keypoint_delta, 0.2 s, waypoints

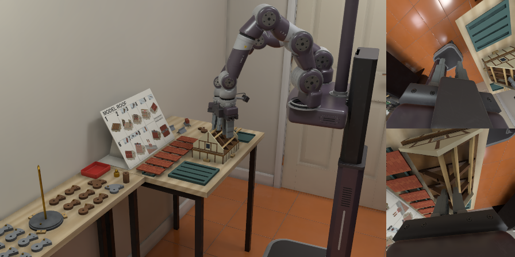R 117 812 2030, -11 95 -29, 89 -4 -46, 15. L 142 689 1665, 3 100 1, -35 1 94, 28. Base. Camera 948, 0 37 93, 100 0 0

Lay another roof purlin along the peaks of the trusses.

R500500500496500501504500497 L500500500 B500500500
